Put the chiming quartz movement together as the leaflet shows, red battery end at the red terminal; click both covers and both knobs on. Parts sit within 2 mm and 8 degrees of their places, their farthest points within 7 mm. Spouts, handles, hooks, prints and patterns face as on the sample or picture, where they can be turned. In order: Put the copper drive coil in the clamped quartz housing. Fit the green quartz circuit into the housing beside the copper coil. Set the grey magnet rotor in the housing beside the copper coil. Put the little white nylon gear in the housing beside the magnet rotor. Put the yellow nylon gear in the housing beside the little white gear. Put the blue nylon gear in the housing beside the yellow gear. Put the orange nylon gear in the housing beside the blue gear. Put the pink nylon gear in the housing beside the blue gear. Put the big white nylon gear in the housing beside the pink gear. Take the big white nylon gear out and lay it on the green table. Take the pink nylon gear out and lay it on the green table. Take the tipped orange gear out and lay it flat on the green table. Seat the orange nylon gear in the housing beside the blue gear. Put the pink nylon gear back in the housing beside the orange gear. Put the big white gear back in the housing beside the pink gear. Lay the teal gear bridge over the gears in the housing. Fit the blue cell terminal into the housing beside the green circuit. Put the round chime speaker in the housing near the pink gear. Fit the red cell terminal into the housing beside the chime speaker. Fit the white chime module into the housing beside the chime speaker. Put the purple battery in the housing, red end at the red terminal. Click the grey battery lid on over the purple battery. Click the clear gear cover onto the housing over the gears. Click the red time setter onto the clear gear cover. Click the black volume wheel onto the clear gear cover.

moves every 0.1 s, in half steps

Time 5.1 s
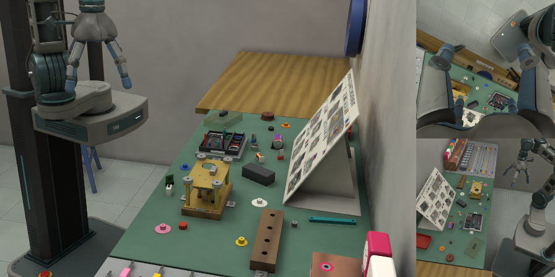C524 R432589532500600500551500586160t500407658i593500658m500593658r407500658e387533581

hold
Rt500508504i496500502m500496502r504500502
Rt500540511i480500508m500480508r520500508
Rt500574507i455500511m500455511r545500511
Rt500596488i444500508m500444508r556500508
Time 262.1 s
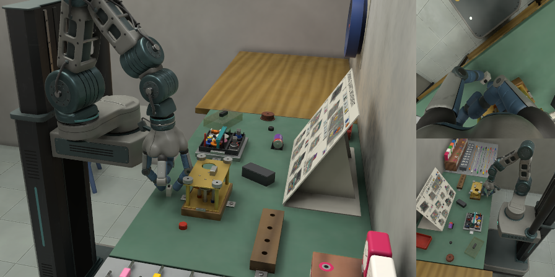C524 R478653510507600500599493491017t500482657i477500598m500518658r479500624e429535532

hold
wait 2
Rt500504500m500496500e497502502
hold
hold
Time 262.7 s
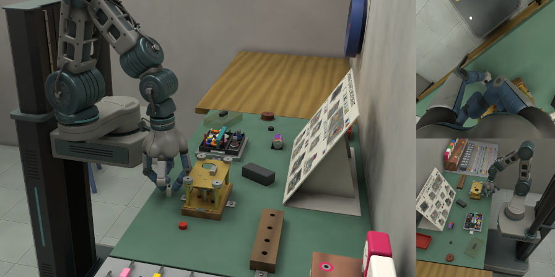C524 R478653510507600499599493491011t500485657i477500598m500515658r479500624e429535532

Rm500498500
Rm500498500
Rt500502500m500496499
Rm500495499
Rt500503500m500495498
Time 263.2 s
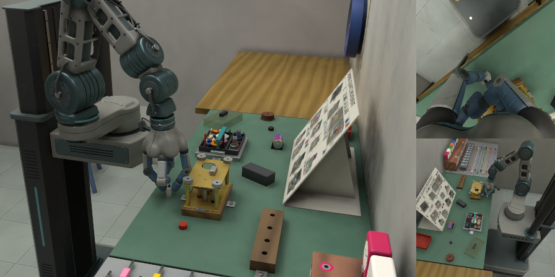C524 R478653510507600500599493491009t500486658i477500598m500514658r479500624e429535532

Rm500495497
Rt500503499
Rt500503498m500496496
hold
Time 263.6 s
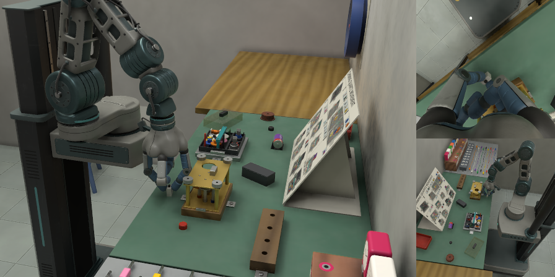C524 R478653510507600500599493491008t500487658i477500598m500514657r479500624e429535532

hold
R500484500500496500500
R501468502500490500500
R504456511500484500500
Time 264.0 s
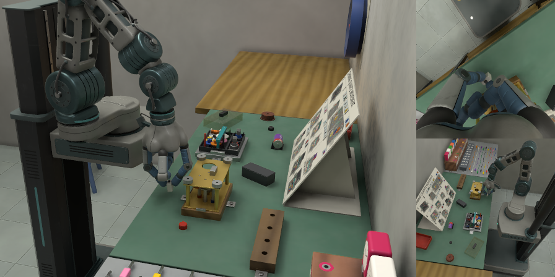C524 R478649511508600500600492496008t500487658i477500598m500514656r479500624e427534534

R511452524502478499500
R526454545501466497500
R536460564501456497500
R545470576500450500500
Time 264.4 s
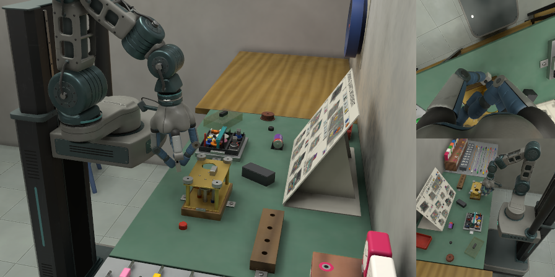C524 R483640521509600502597491522008t500487658i477500598m500514656r479500624e421533537

R550480577502448499500
R556490574502444499500e541500500
R560498570502442499500
R563506568503442498500
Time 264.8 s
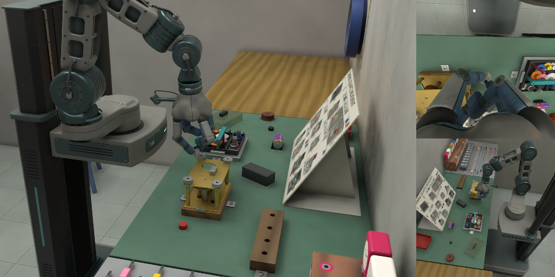C524 R495638537508600506580490559008t500487658i477500598m500514656r479500624e428533537

R569512565503442498500
R566512564503444498500
R563512568503446498500
R564514572503448498500
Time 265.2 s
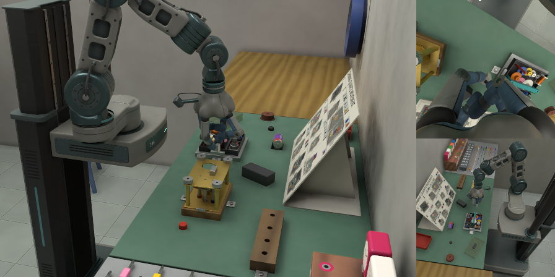C524 R509640551504599511551489585008t500487658i477500598m500514656r479500624e444535536

R562516573502452499500
R553514566502462499500
R542514554502472499500
R527518535502482499500
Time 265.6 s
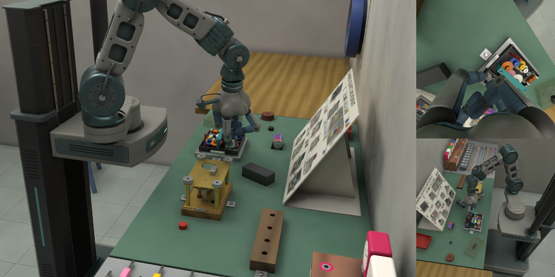C524 R519644564501599512527488595008t500487658i477500598m500514656r479500624e460538540

R515520519502488499500
R506514506
hold
R500500500499500498500
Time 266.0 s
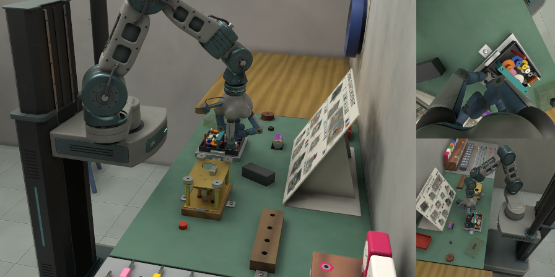C524 R520646565501599513524487596008t500487658i477500598m500514656r479500624e464539541

hold
hold
hold
R500500500498500501500
R500502500494500501500
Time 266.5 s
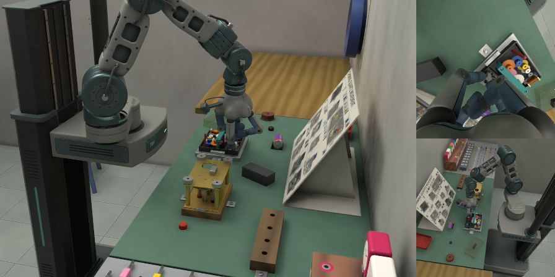C524 R520646565501599512523488596008t500487658i477500598m500514656r479500624e463539541

R500504500488498502500
R498502501486498503500
R499502503488500502500
R501502502491500500500
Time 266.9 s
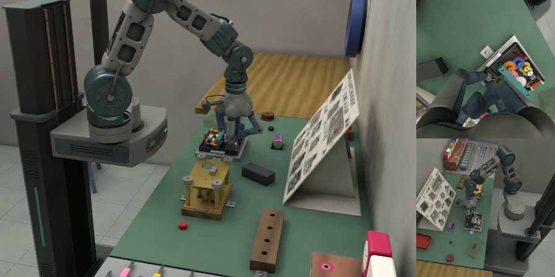C524 R520647565500600504523496597008t500487658i477500598m500514656r479500624e465539544

R500502500494500501500
R500500500
hold
hold
hold
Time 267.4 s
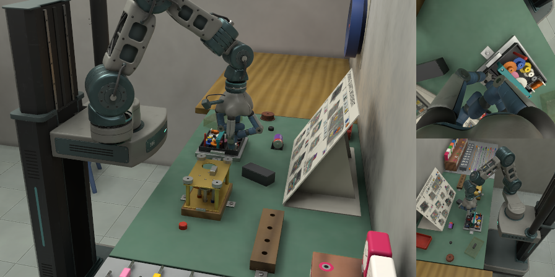C524 R520647565499600501523499597008t500487658i477500598m500514656r479500624e466539545

R500502500
R500504500498500501500
R500504500
R500506500
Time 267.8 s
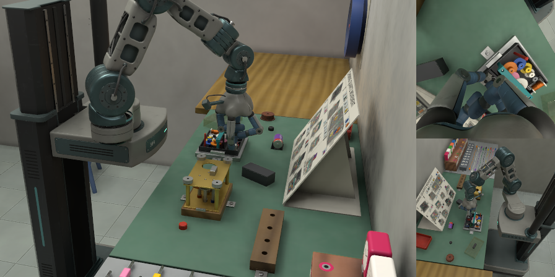C524 R520648565499600500523500597008t500487658i477500598m500514656r479500624e466540545

R500504500
Rt500499500m500500502
Rm500498501
Rm500496501
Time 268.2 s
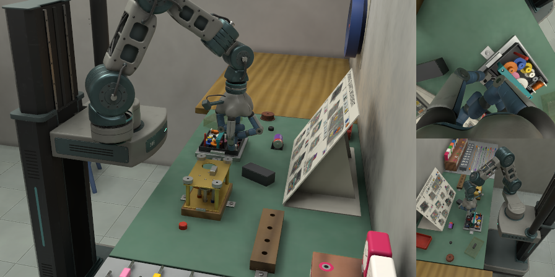C524 R520648565499600501523500597009t500484658i477500598m500512657r479500624e467540545

Rt500503498
Rt500505497m500499502
Rt500508496m500502502
Rt500509496m500504502
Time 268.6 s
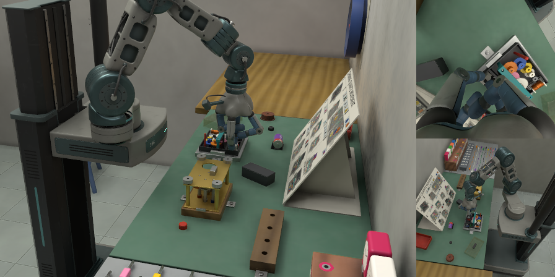C524 R520648565499600501523500597008t500486657i477500598m500513659r479500624e467540545

Rt500510496m500505500
R499500498t500508497m500505499
Rt500506499m500505499
Rt500501501m500500498
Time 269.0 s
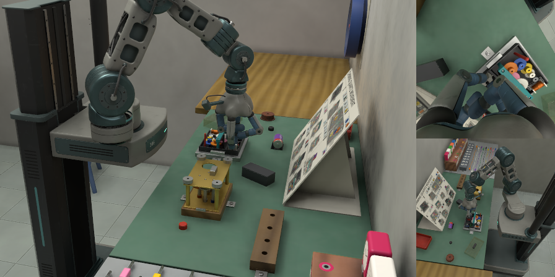C524 R520648565499600500523500597008t500491656i477500598m500519658r479500624e466540545

hold
hold
Rt500493500m500493500
Rt500489501
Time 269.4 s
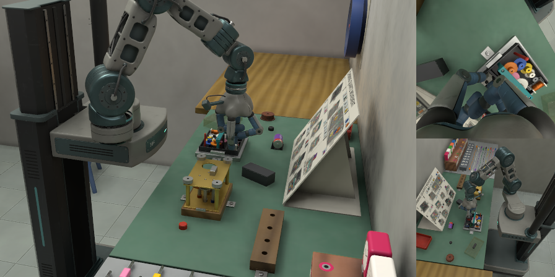C524 R520648565499600500523500597011t500486657i477500598m500516658r479500624e467540545

Rt500488499m500493500
Rt500491500m500497500
Rt500501500m500502500
Rt500505501m500504500
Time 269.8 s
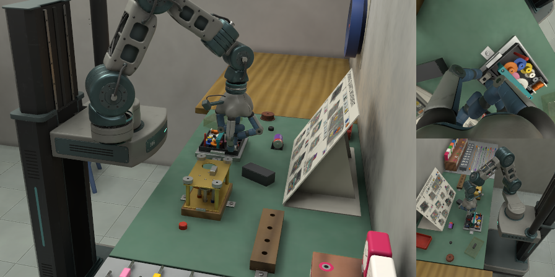C524 R520648565499600500523500597015t500478658i477500598m500512657r479500624e467540545

Rt500506500m500504500
Rm500507501
Rm500509501
Rt500501500m500510502
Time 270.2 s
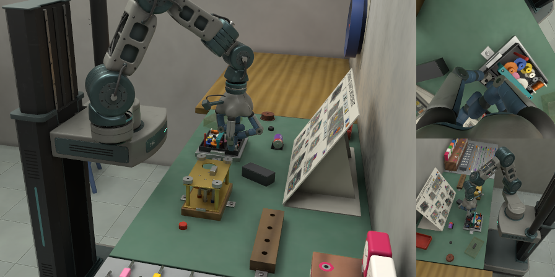C524 R520648565499600500523500597015t500483658i477500598m500517657r479500624e467540545

hold
Rm500505503
Rm500499502
Rm500494500
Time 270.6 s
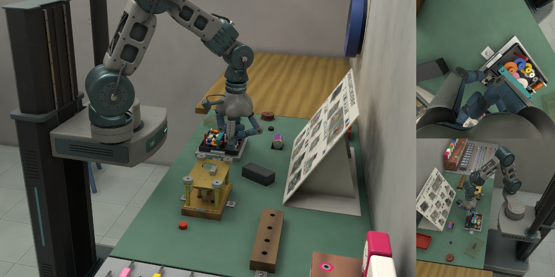C524 R520647565499600501523500597015t500483658i477500598m500517658r479500624e466540545

Rm500493500
Rm500493500
R500498500m500497500
R500494500m500501500
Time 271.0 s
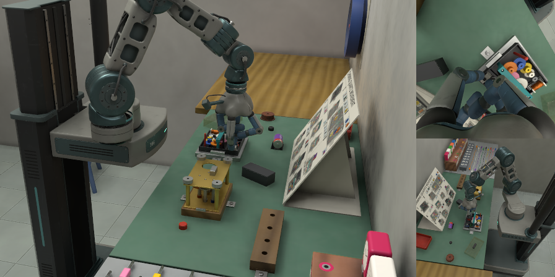C524 R520647565499600500523500597008t500483658i477500598m500511657r479500624e466540545

R500488500499500498500m500507500
R499486503m500507500
R500488504499500498500m500503500
R500492504t500501500
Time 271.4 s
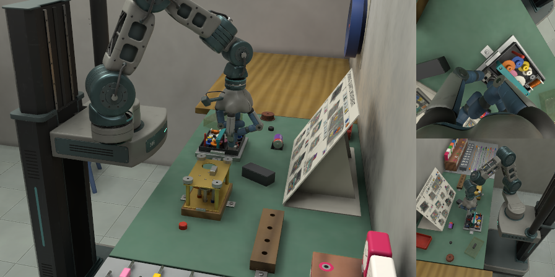C524 R520645566500600500523500597014t500483658i477500598m500517657r479500624e465539545

hold
hold
hold
Rt500506500m500494500
Rm500493500
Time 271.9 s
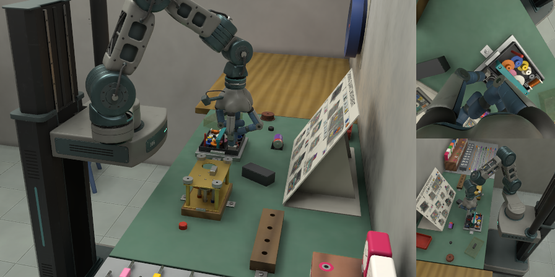C524 R520645566500600500523500597007t500487658i477500598m500514658r479500624e465539545

hold
hold
hold
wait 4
R500504500
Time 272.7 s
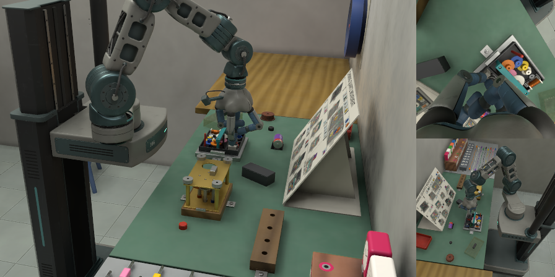C524 R520645566500600500523500597000t500490658i477500598m500509657r479500624e465539545

R500508500
R499508498
hold
R499502498
